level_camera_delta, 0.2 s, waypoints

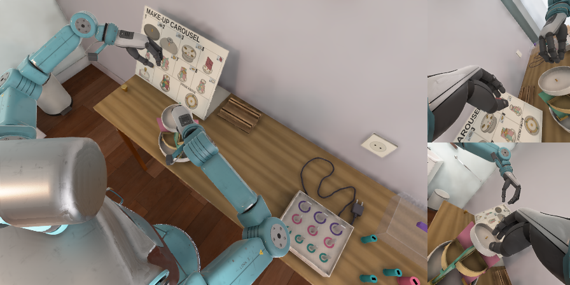R -105 672 436, -15 90 41, -32 -44 84, 17, tips 15 31 124, 24 63 125, 7 63 125. L -199 595 629, 42 91 1, -91 42 -2, 15, tips 15 -32 125, 24 -62 125, 7 -61 125. Base. Camera 923, 1 88 47, 100 -1 0

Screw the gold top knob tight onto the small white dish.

R520500490500500500499t500500500i500500500m500499500 L490505505501492499512t500508500i500492500m500492500 B500500500
